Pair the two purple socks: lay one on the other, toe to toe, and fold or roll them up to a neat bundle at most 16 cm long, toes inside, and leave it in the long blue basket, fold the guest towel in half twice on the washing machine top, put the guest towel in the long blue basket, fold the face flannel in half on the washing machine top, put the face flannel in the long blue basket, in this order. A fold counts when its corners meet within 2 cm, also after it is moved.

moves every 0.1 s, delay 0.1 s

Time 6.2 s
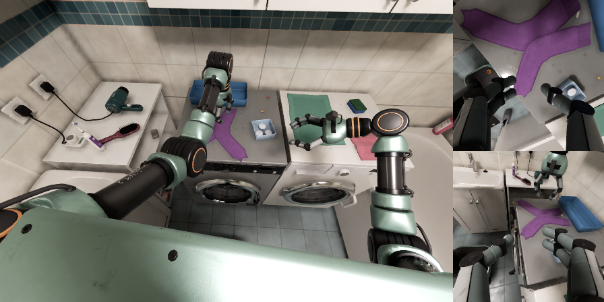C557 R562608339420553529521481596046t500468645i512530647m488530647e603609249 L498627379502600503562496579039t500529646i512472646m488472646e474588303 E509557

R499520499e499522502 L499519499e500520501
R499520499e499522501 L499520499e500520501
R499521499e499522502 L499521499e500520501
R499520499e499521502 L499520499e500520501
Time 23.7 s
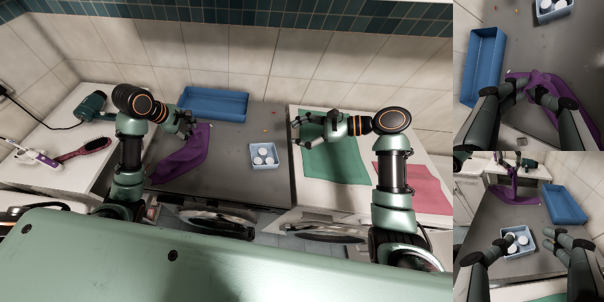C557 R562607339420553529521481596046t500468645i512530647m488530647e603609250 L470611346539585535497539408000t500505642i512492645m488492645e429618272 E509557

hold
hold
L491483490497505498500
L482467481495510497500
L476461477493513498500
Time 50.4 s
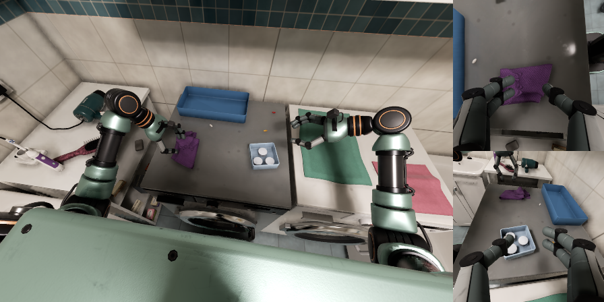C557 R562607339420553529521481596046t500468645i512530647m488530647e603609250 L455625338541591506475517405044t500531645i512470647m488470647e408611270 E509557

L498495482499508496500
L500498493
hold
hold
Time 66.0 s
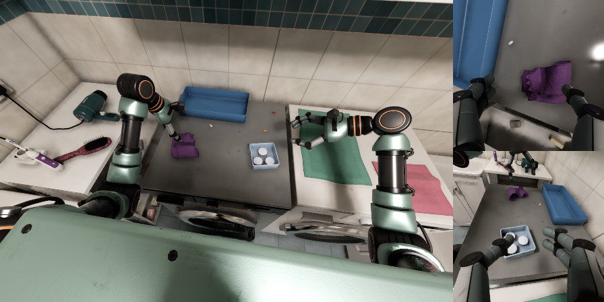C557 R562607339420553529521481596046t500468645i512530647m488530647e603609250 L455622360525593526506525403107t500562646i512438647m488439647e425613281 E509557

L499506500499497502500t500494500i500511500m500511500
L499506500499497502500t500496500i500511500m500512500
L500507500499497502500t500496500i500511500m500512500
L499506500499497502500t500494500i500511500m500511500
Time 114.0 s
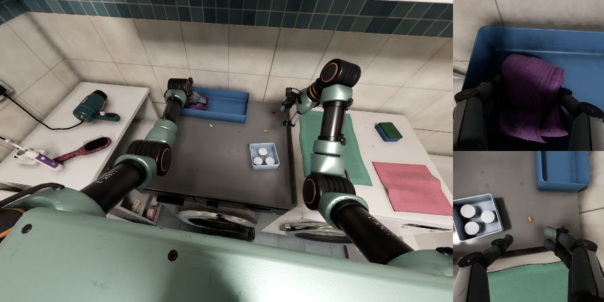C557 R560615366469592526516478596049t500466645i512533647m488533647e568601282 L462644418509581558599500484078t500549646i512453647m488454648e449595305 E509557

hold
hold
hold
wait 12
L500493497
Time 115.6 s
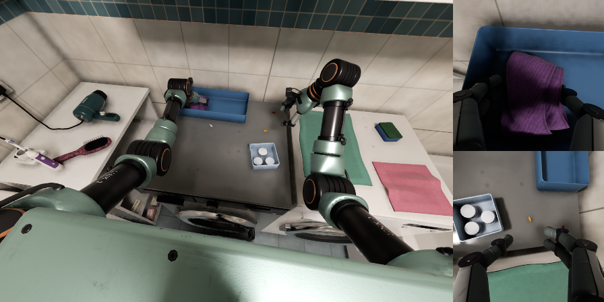C557 R560615366469592526516478596049t500466645i512533647m488533647e568601282 L462644418509581558599500484088t500553645i512448646m488448647e449595305 E509557

L500478494
L499466491
L498460489
L497461485
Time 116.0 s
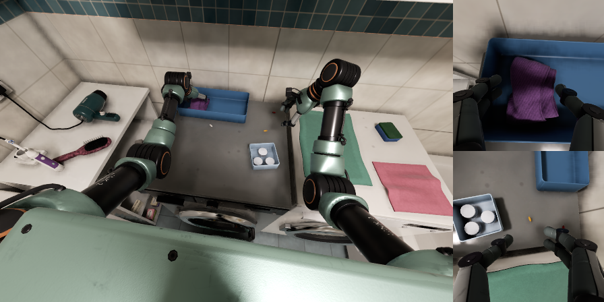C557 R560615366469592526516478596049t500466645i512533647m488533647e568601282 L462635416509581558599500484088t500553645i512448646m488448647e448597303 E509557

L496461479
L495464471
L494468462
L494476464
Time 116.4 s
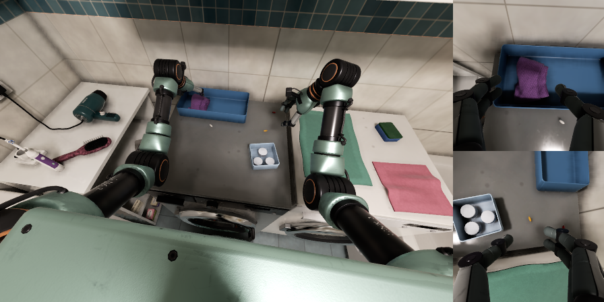C557 R560615366469592526516478596049t500466645i512533647m488533647e568601282 L460619406509581558599500484088t500553645i512448646m488448647e446601300 E509557

L496486477
hold
hold
hold
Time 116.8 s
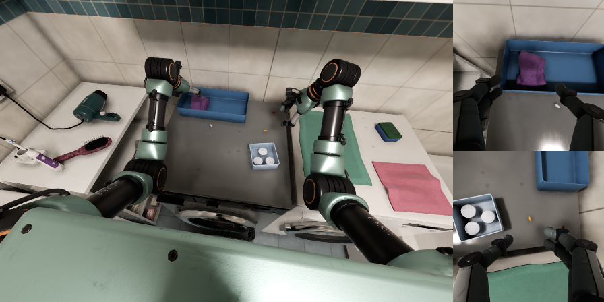C557 R560615366469592526516478596049t500466645i512533647m488533647e569601283 L459614399509581558599500484088t500553645i512448646m488448647e444605295 E509557

hold
hold
hold
hold
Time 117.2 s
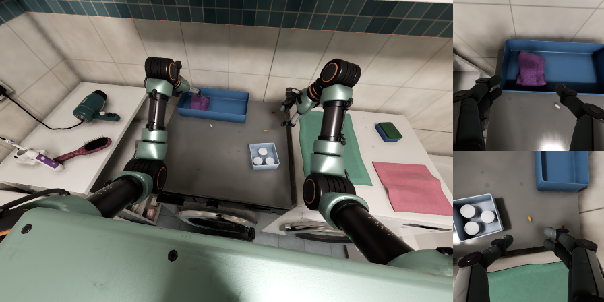C557 R560615366469592526516478596049t500466645i512533647m488533647e568601282 L459614399509581558599500484088t500553645i512448646m488448647e444605295 E509557

L504499496500507502500t500495500i500503500m500503500
L509499492500515504500t500487500i500511500m500511500
L511499489499518505500t500487500i500512500m500512500
L511499489500518505500i500512500m500512500
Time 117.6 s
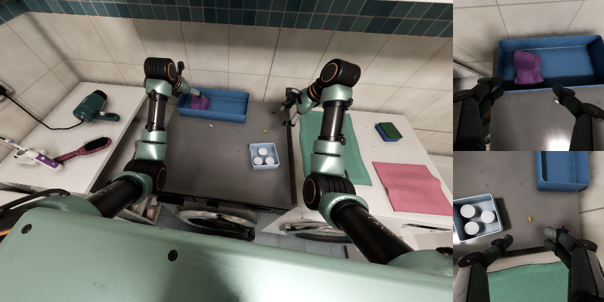C557 R560615366469592526516478596049t500466645i512533647m488533647e568601282 L461615397514582556595504470075t500546645i512454646m488453647e444605295 E509557

L511499489500518505500i500511500m500511500
L511500489500518505500t500498500i500505500m500505500
L511499490500518505500t500496500i500505500m500505500
L510499490500518505500t500496500m500503500
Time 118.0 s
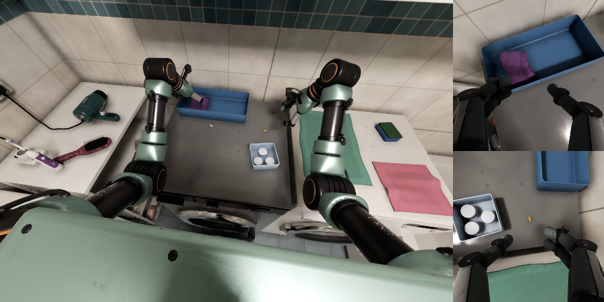C557 R560615366469592526516478596049t500466645i512533647m488533647e568601282 L466615392522583551584511446058t500540645i512465646m488464647e444606294 E509557

L511498490500518505500t500495500
L511499490500518505500t500494499i500505499m500505499
L511499490500518504500t500498500i500501500m500501500
L511499490500518504500
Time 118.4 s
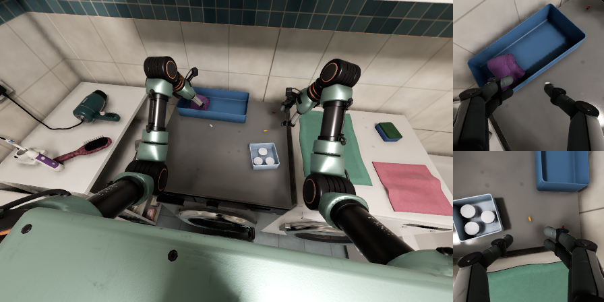C557 R560615366469592526516478596049t500466645i512533647m488533647e568601282 L471615388528585544565516426048t500534645i512468646m488468646e445606295 E509557

L511499490500518505500
L511499490500518505500
L511499490500518504500
L511499490500518504500
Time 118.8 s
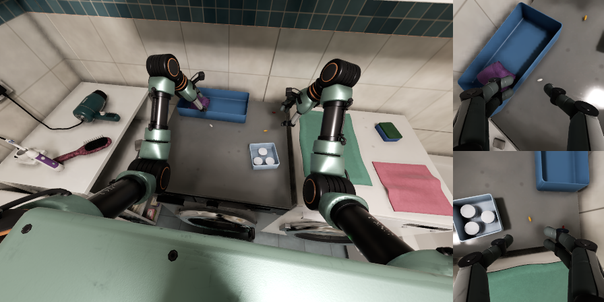C557 R560615366469592526516478596049t500466645i512533647m488533647e568601282 L476615384533587536542520412049t500534645i512468646m488468647e447605296 E509557

L510499490500518504500
L510499490500518504500
L511499490500518504500
L511499490501518504500
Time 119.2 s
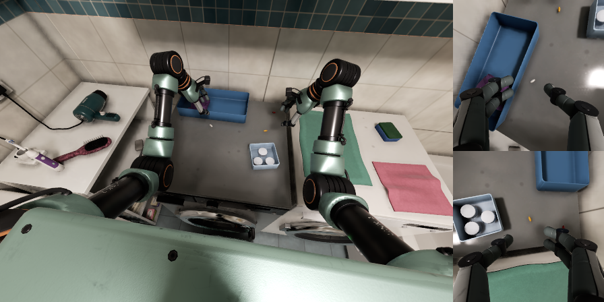C557 R560615366469592526516478596049t500466645i512533647m488533647e568601282 L481615380536589526516522404049t500534645i512468646m488468647e450604297 E509557

L512499490501518504500
L511499490500517504500
L506499493500510502500
L502499497500504501500
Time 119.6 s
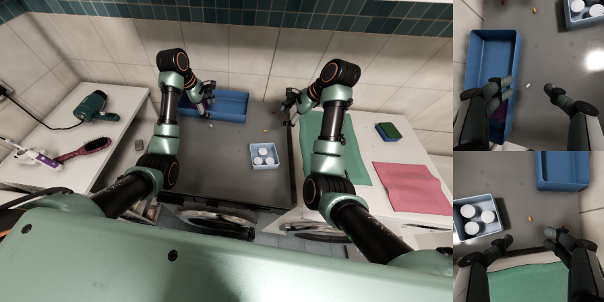C557 R560615366469592526516478596049t500466645i512533647m488533647e568601282 L485615376537591518490523403049t500534645i512468646m488468647e454602298 E509557

hold
hold
hold
B500495500
B500486500
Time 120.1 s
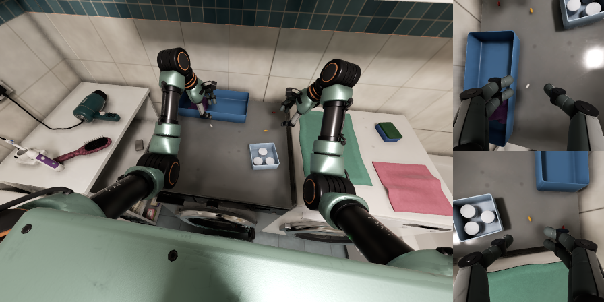C557 R560615366469592526516478596049t500466645i512533647m488533647e568601282 L486615376537591517488523403049t500534645i512468646m488468647e454602298 E509557

L501499499 B500475500
R504499498 B500465500
B500457500
B499449500
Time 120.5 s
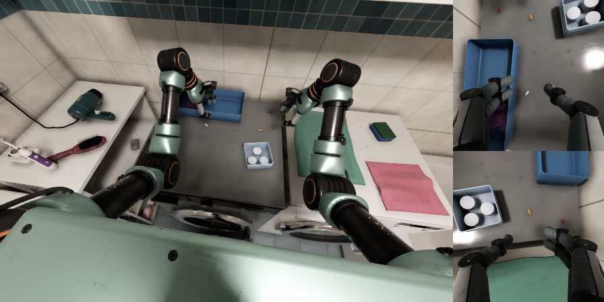C557 R561615366470592526516478596049t500466645i512533647m488533647e570601282 L486615376537591517489523403049t500534645i512468646m488468647e456602298 E509557

B499442500
B500438501
B500435501
B499431500
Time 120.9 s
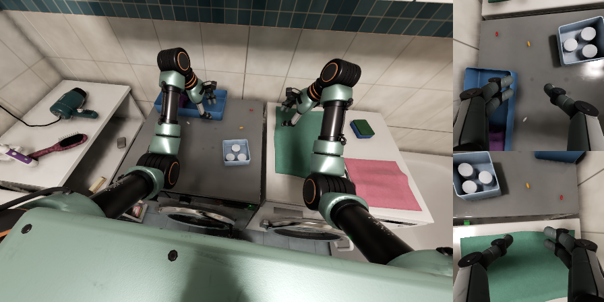C557 R560615366470592526516478596049t500466645i512533647m488533647e569601283 L486615376537591517489523403049t500534645i512468646m488468647e454602298 E509557

B499431500
B500431500
B500435500
B499437500
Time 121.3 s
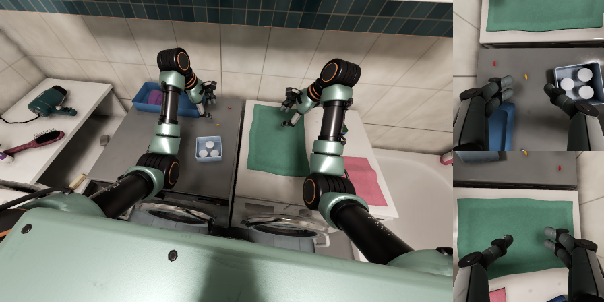C557 R560615366469592526516478596049t500466645i512533647m488533647e568601283 L485615376536592517489523403049t500534645i512468646m488468647e453602298 E509557

B499443500
B500450500
B500457500
B500467500
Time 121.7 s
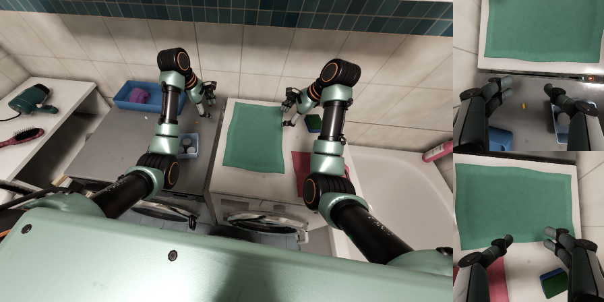C557 R560615366469592526516478596049t500466645i512533647m488533647e568601283 L485615376536592517489523403049t500534645i512468646m488468647e453602298 E509557

B500476500
B500485500
hold
hold
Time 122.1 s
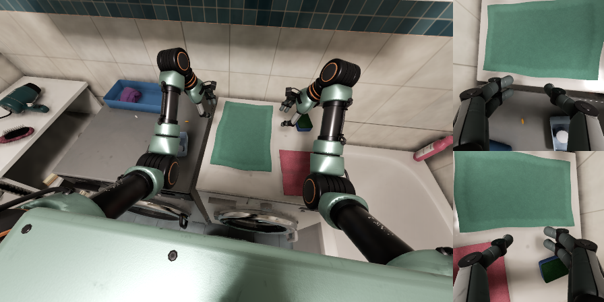C557 R559615366469592526516478596049t500466645i512533647m488533647e567601283 L485615376536592517489523403049t500534645i512468646m488468647e453602298 E509557

hold
hold
hold
hold
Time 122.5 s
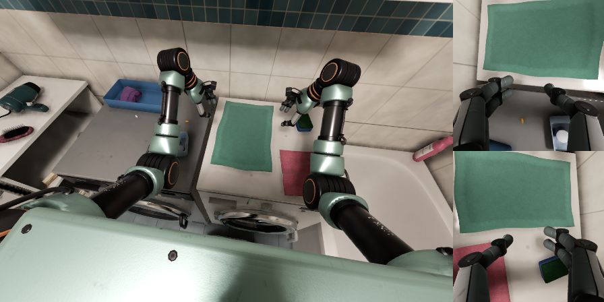C557 R560615366469592526516478596049t500466645i512533647m488533647e569601282 L486615376537591517489523403049t500534645i512468646m488468647e455602298 E509557

hold
hold
hold
R494515503496501495500 L507515502497500506500
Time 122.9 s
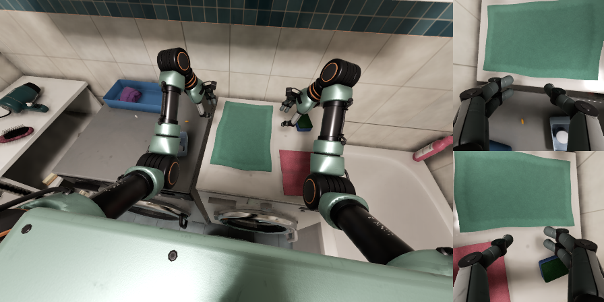C557 R560615366469592526516478596049t500466645i512533647m488533647e568601282 L485615376537591517489523403049t500534645i512468646m488468647e454602298 E509557

R488532508491501490500 L515532505494500512500
R485540510489501488500 L519539507493500515500
R486540511489501487500 L518540507494500515500
R486538509490502488500 L517537506494500514500
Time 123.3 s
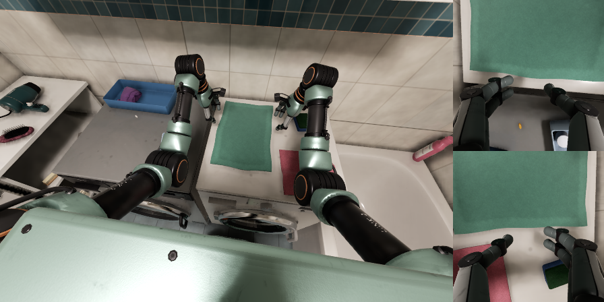C557 R556626369480597516515487598049t500466645i512533647m488533647e561599285 L490626379524597510486514402049t500534645i512468646m488468647e462599300 E509557

R487534508491502489500 L516534505494500514500
R490531506493501491500 L513530504496500511500
R493527504495501494500 L509527502497500507500
R496521501498500497500 L504521500499500503500
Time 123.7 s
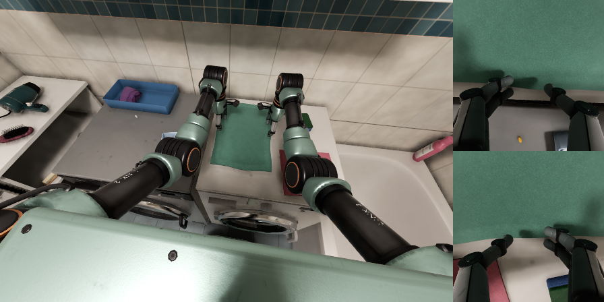C557 R551642372496600502516498599049t500466645i512533647m488533647e554590291 L496642381504600501484502401049t500534645i512468646m488468647e471589304 E509557

R498514499500500499500 L501514498
R499508497 L499508497
L499504497500500500500i500499500
hold
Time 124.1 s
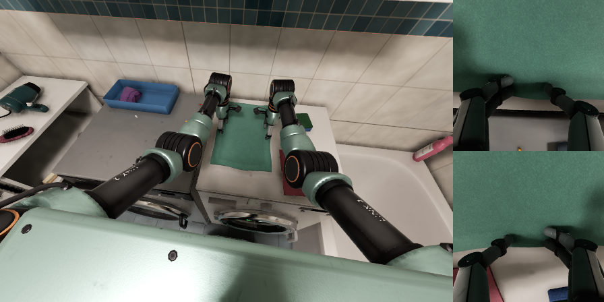C557 R550648374499600501516499599049t500466645i512533646m488533646e554588293 L497648382501600501484501401049t500534645i512467646m488467646e472587306 E509557

hold
R500504498t500506500i500494500m500494500 Lt500494500i500506500m500506500
Rt500511500i500488500m500488500 Lt500489500i500511500m500512500
Lt500489500i500512500
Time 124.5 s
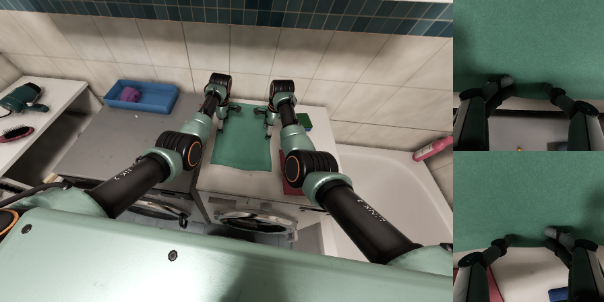C557 R550648374499600501516499599049t500467645i512533646m488532646e554588294 L497648382501600501484501401048t500533645i512468646m488467646e472586307 E509557

Rt500511500i500489500m500488500 Lt500489500i500511500m500512500
Ri500495500m500495500 Lt500496500i500502500m500502500
Rt500512496i500491497m500491497 Lt500487496i500509497m500509497
Rt500522491i500483494m500483494 Lt500477490i500518494m500517494
